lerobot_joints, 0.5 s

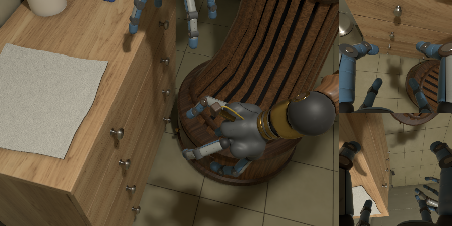R joints 35 -14 -70 123 -11 -106 -55, 400 74 255, 13 14 -98, 10 98 15, 195, tips 0 -110 179, 109 0 179, 0 109 179, -109 0 179. L joints -48 -33 54 99 66 -61 78, 469 345 104, 42 -52 -75, 1 -82 58, 118, tips 0 74 179, 64 0 179, 0 -64 179, -64 0 179. Torso joints 532. Camera 755 694 837, -28 -52 -81, -87 49 -1
{"right_j1.pos": 35.1, "right_j2.pos": -14.3, "right_j3.pos": -69.9, "right_j4.pos": 122.9, "right_j5.pos": -11.1, "right_j6.pos": -106.5, "right_j7.pos": -54.8, "right_grip.pos": 100, "right_thumb_x.pos": 0.0, "right_thumb_y.pos": -109.6, "right_thumb_z.pos": 178.9, "right_index_x.pos": 109.4, "right_index_y.pos": 0.0, "right_index_z.pos": 179.0, "right_middle_x.pos": 0.0, "right_middle_y.pos": 109.4, "right_middle_z.pos": 179.0, "right_ring_x.pos": -109.4, "right_ring_y.pos": 0.0, "right_ring_z.pos": 179.0, "left_j1.pos": -47.8, "left_j2.pos": -32.9, "left_j3.pos": 53.6, "left_j4.pos": 99.1, "left_j5.pos": 66.3, "left_j6.pos": -60.6, "left_j7.pos": 78.1, "left_grip.pos": 60, "left_thumb_x.pos": 0.0, "left_thumb_y.pos": 73.9, "left_thumb_z.pos": 179.2, "left_index_x.pos": 63.5, "left_index_y.pos": 0.0, "left_index_z.pos": 179.1, "left_middle_x.pos": 0.0, "left_middle_y.pos": -63.5, "left_middle_z.pos": 179.1, "left_ring_x.pos": -63.5, "left_ring_y.pos": 0.0, "left_ring_z.pos": 179.1, "t1.pos": 531.9}

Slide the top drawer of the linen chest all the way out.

{"right_j1.pos": 33.6, "right_j2.pos": -13.7, "right_j3.pos": -69.2, "right_j4.pos": 124.7, "right_j5.pos": -10.8, "right_j6.pos": -106.9, "right_j7.pos": -53.4, "right_grip.pos": 100, "right_thumb_x.pos": 0.0, "right_thumb_y.pos": -109.6, "right_thumb_z.pos": 178.9, "right_index_x.pos": 109.4, "right_index_y.pos": 0.0, "right_index_z.pos": 179.0, "right_middle_x.pos": 0.0, "right_middle_y.pos": 109.4, "right_middle_z.pos": 179.0, "right_ring_x.pos": -109.4, "right_ring_y.pos": 0.0, "right_ring_z.pos": 179.0, "left_j1.pos": -43.4, "left_j2.pos": -21.8, "left_j3.pos": 53.8, "left_j4.pos": 80.6, "left_j5.pos": 88.2, "left_j6.pos": -57.7, "left_j7.pos": 53.2, "left_grip.pos": 40, "left_thumb_x.pos": 0.0, "left_thumb_y.pos": 50.6, "left_thumb_z.pos": 179.2, "left_index_x.pos": 46.6, "left_index_y.pos": 0.0, "left_index_z.pos": 179.1, "left_middle_x.pos": 0.0, "left_middle_y.pos": -46.6, "left_middle_z.pos": 179.2, "left_ring_x.pos": -46.6, "left_ring_y.pos": 0.0, "left_ring_z.pos": 179.2, "t1.pos": 531.7}
